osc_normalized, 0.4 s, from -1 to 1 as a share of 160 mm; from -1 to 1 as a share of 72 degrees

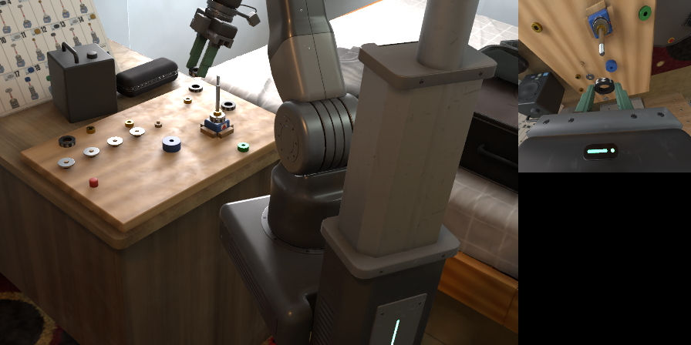R 554 44 199, -8 41 -91, -98 -18 1, 37. Base. Camera -689 450 797, 75 -35 -55, -38 -92 6

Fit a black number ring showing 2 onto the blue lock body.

[0.016, -0.119, 0.001, 0.004, 0.002, -0.351, 1.00, 0.000, 0.000, 0.000]
